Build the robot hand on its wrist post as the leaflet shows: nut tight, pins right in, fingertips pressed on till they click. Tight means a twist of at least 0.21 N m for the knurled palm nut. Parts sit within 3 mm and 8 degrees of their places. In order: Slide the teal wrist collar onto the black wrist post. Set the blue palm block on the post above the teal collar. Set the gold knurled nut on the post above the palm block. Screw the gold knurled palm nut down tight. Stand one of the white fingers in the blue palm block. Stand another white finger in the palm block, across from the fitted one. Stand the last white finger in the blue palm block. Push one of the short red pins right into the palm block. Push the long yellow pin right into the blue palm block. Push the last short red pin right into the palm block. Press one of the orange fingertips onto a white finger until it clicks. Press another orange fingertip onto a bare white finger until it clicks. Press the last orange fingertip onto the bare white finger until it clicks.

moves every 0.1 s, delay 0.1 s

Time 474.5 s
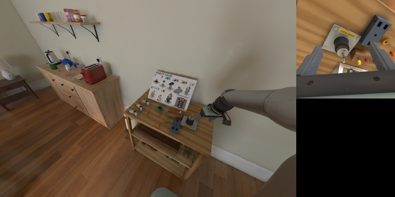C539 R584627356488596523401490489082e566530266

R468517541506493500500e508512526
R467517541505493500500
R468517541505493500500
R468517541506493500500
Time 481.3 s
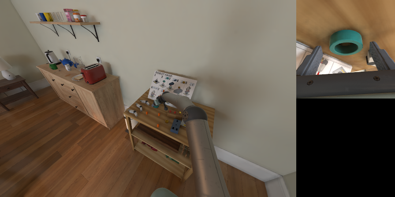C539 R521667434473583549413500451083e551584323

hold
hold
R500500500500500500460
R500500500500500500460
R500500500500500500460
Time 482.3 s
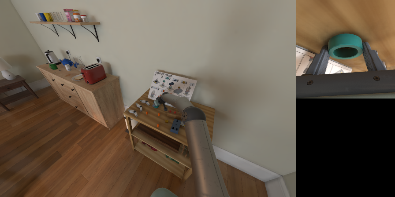C539 R520669435473583549413500451057e551586323

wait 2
R500491500
R501482500
R505474496500501500500
R511471492500502500500
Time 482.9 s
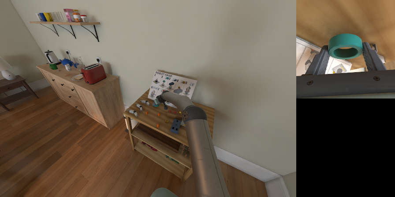C539 R521662434473583549412500452057e551581321

R519468484500503500500
R526469478499504500500e518463478
R532469475499505500500
R533471475499505501500
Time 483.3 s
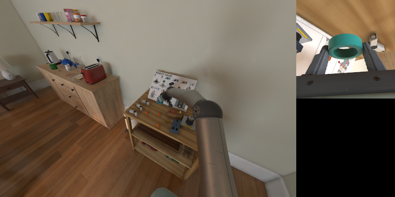C539 R532647425476583551410500457057e558565312

R533474474500505501500
R535476474500505500500
R537478474499504500500
R538481473499504501500
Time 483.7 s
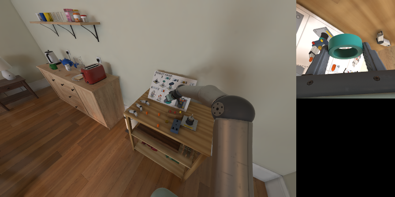C539 R546637415479582553407500464057e563554303

R538484471500504501500
R537486470500504500500e517481471
R538489470499505500500e516483471
R539492469499505500500
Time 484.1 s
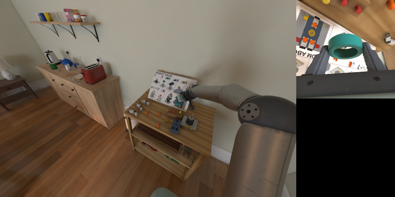C539 R565630400483583554404499471057e572543287

R538498468500505499500
R538504469500505499500
R536514472499504500500
R531522477499504500500
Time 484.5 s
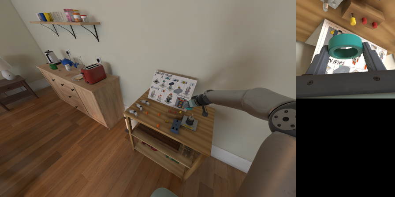C539 R580631388487583555403500478057e576539278

R519528485
R509531493500501499500
R504529498
R501522499
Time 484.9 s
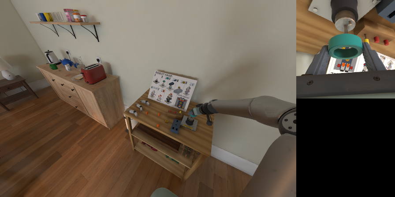C539 R587645382489583555402500480057e583542278

R500511499
R500503500
hold
hold
R499501500
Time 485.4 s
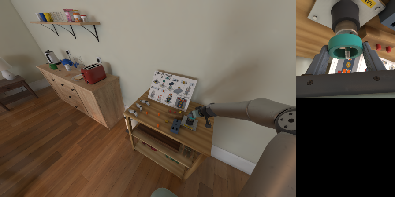C539 R587648382489583555402500480057e584543279

R499503500
R499505499
R499505499
R499505500
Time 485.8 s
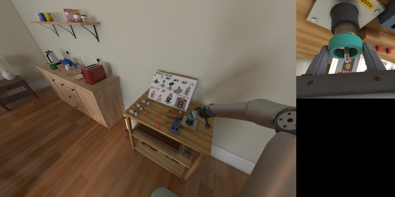C539 R587650382489583555402500480057e585544280

R499505500
R500506500500501501500
R500506499
R500506500500500500500
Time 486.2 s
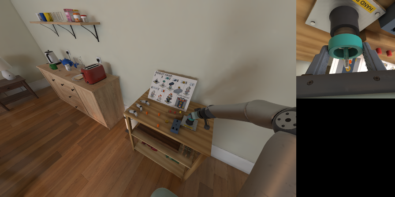C539 R587652382489583555402499481057e585545281

R500505500
R500505500
R500505500
R500505500
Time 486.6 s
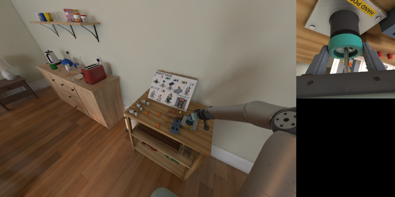C539 R587654382489583555402500481057e586546282

R500505500
R500504500
R500502500
hold
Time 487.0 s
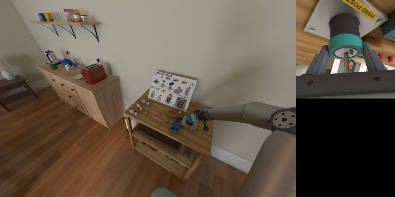C539 R587656382489583555402500481057e587547283

hold
R500500500500500500513
hold
hold
hold
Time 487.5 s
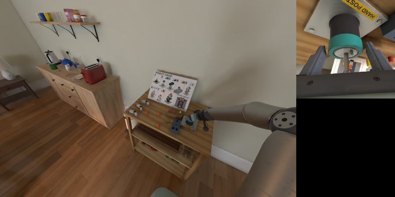C539 R587656382489583555402500481070e587547283

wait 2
R501491498
R501481495500499499500e497490488
R500476492499492495500
R499475492497484491500
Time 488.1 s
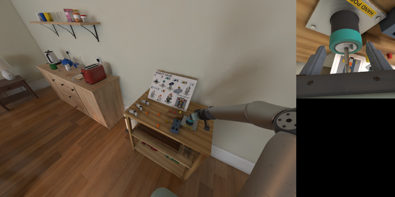C539 R587651380489583555402502479070e586543278

R498477493496477487500
R497481494495471484500
R495485495495468483500
R492488494494467484500
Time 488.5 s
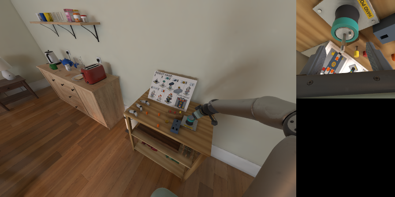C539 R586641377489589545420519443070e582540275

R490492494494467485500
R488495495493467486500
R486499495492466488500e502506507
R485501496493466489514e505508509
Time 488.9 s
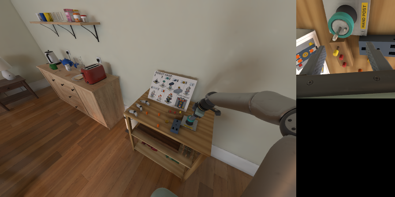C539 R581638374490595530465525410070e581541277

R484505496493466491500
R480507497492465493500
R479510498492465495500
R478511498492465496500
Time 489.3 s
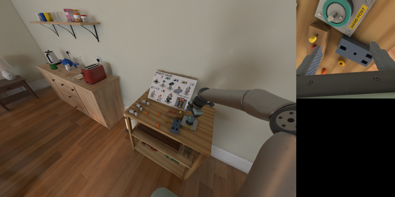C539 R574640373491598515513517402084e583544282

R478512498492465497500
R477513497492465499500e505520522
R478514497492465501500e505522522
R479513497492467502500e502522521
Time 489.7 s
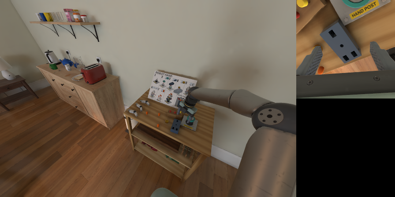C539 R564645372492600498564504423084e584551291

R483510497494474502500e500517517
R488507498496482502500e500512512
R494504499498491501500
hold
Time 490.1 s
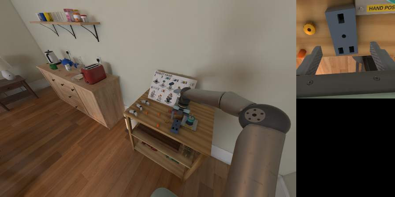C539 R556650371492599485590500456084e585560299

hold
hold
R500507499
R499516499
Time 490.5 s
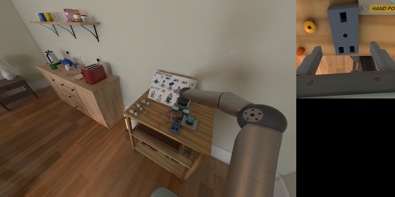C539 R556650371492599485590500457084e585560299

R499523499
R499526498
R499525497
R499523498
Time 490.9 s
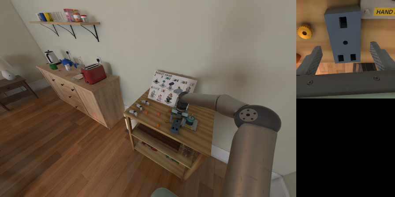C539 R556659370492598485590500457084e585563301

R500519499
R499514499
R499508499
hold
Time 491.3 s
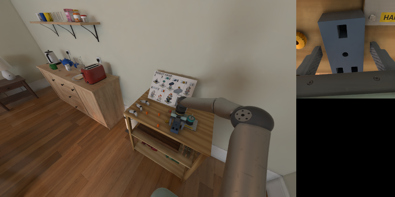C539 R555668369492599485590500456084e586566304

hold
R500500500500500500460
R500500500500500500460
R500500500500500500460
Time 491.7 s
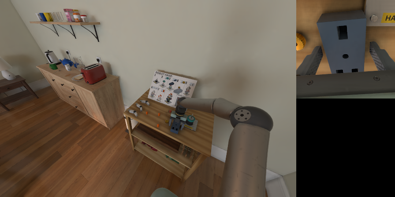C539 R555669369492599485590500456058e586566304

R500500500500500500490
R500500500500500500490
R500500500500500500490
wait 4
R500490500e502498497
R500480500500499500500
R502473501501493501500
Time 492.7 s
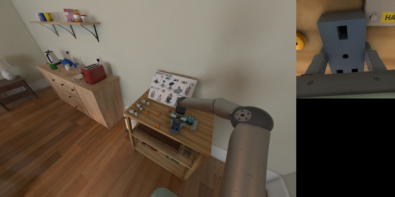C539 R555667369492598485590500456058e586566303

R505471502503486501500
R507471503505479501500
R508472503505473502500
R510474503505470502500e511495489
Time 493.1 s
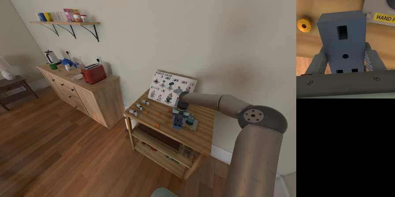C539 R557655370494599488597503476058e587560298

R511476503505469501500e511497490
R511478504505470500500e509497491
R512479505504470500500
R515480505503470500500
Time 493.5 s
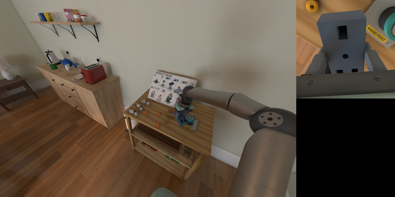C539 R563643372497600494596505529058e592558293

R516482505503470499500
R517484505503470499500
R517485506502469499500e511505496
R518488506502469499500e512507497
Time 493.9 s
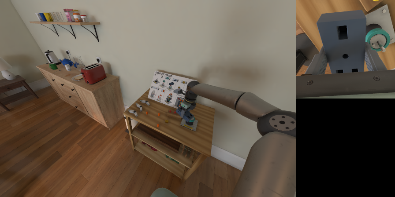C539 R570635374500600497572502570058e596559290

R518490506502470499500e510506497
R516491506502470498500e509506497
R516494506502470498500
R516496506502469498500
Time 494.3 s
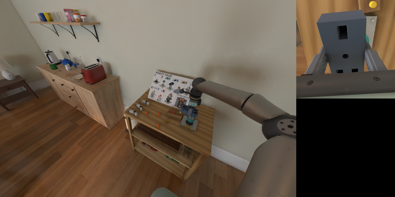C539 R578631377503600501532498595058e601563289

R515497506502469498500
R513499506502470497500
R512500505502470497500e510509498
R509501504502470497500
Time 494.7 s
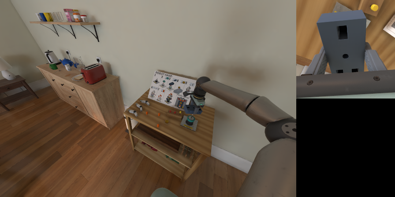C539 R584630379505600506484495599058e605566288

R508503504502470496500
R504503503501469496500
R503505502501470496500
R502507501501471495500e509509497
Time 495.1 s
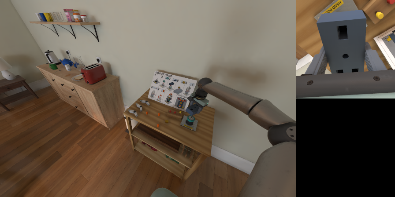C539 R587632381507599510440496580058e608569287

R502508501501472495500
R501511501500480496500
R500512500500488498500
R500508500
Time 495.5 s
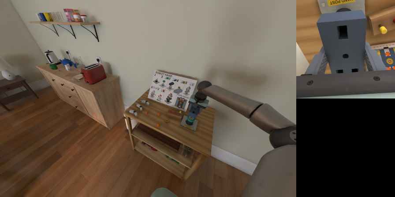C539 R588635381509599514417500556058e610571287

R501502500500499500500
hold
hold
hold
R499502500
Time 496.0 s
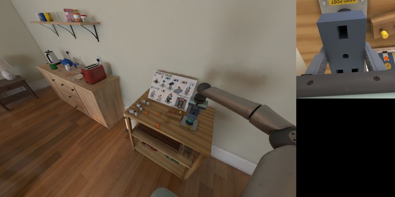C539 R588638381509599514414500551058e611572287

R499504499501500500500
R500505499
R501504500
R500504500
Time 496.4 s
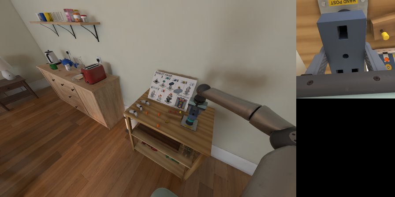C539 R588640381509598515414499551058e611573287

R499504500
R500505500
R500505500
R500504500
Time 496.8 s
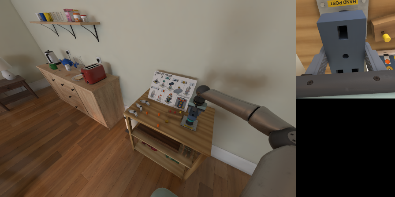C539 R588642381509598515414500551058e611573287

R500504500
R500505500
R500505499
R500504500
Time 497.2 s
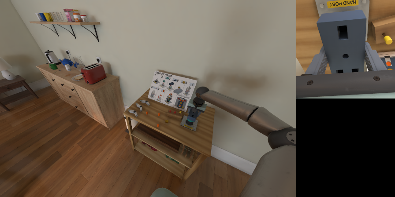C539 R588645381509598515414500551058e612574287

R500504500
R500504500
R500505500
R500505500
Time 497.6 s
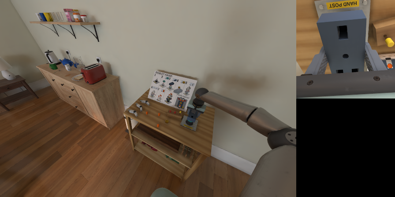C539 R588646381509598515414500552058e612575288

R500504500e502505501
R500504500
R500505500
R499504500
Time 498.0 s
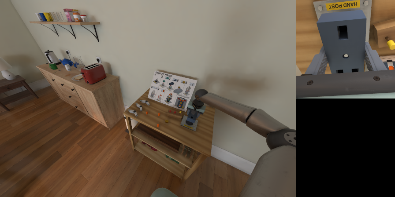C539 R588649381509598515414499552058e613577288

R500505500
R500505500
R500504499
hold
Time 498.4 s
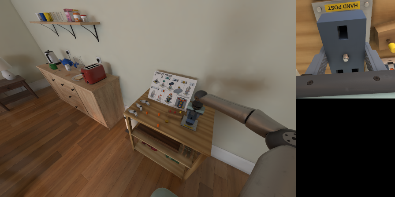C539 R588651381509598515414499551058e613577289

hold
hold
R500501500500500500512
R500500500
hold
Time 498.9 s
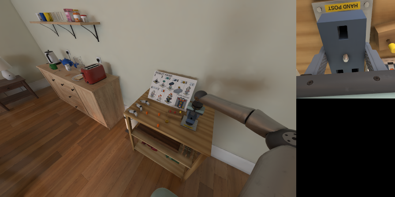C539 R588651381509598515414500551069e613577289

hold
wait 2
R499491499
R499481498500502500500
R498476498500509501500
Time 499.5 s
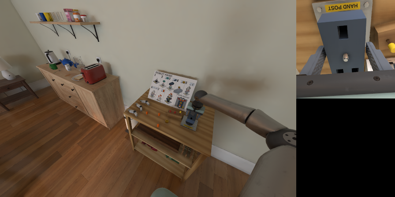C539 R587648381509598515414500552070e612575288

R496477499499517503500e494490500
R490482499499526505500e491491504
R483489499499533505500e486490507
R472496499497535505500e482492513
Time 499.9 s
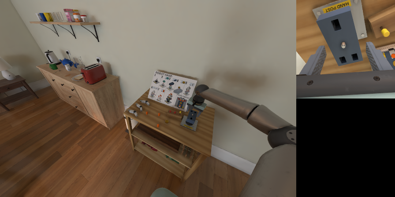C539 R585640380508599513430496572070e609572288

R464501500497535505500e479494517
R459507502497536504500e478497519
R457512503498536504500
R456517504499536504500
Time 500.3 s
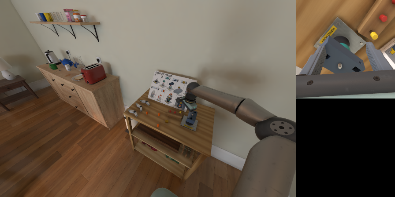C539 R567641381505600504486497599070e598569297

R457520504499536503480
R457522504499535503500e477506519
R459523503499534503500e479508517
R468519502499527502500e483505513
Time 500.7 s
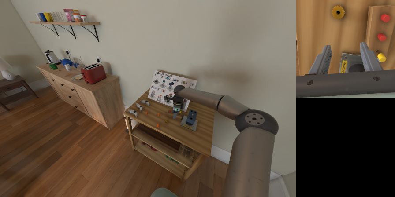C539 R551649382502600501534499594050e590570304

R478513501500518501500e488503509
R489506500500509501500
R497502500
hold
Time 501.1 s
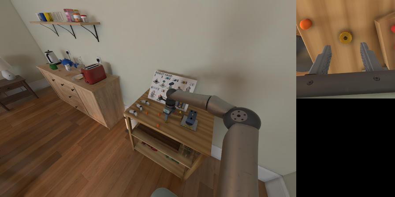C539 R540655383500600500560500580050e584572308

hold
R500509500
R500520500
R500525500
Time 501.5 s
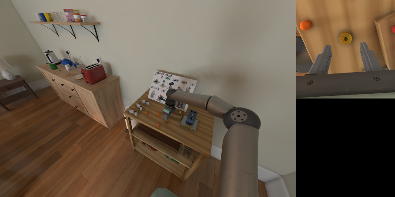C539 R540657383500600500560500580050e584572309

R500525500
R500523500
R500518501
R500510500
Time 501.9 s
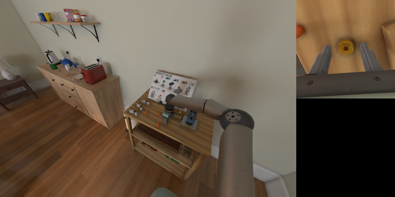C539 R540669383500600500560501580050e584578311

hold
hold
R500499500500500500460
R500500500500500500460
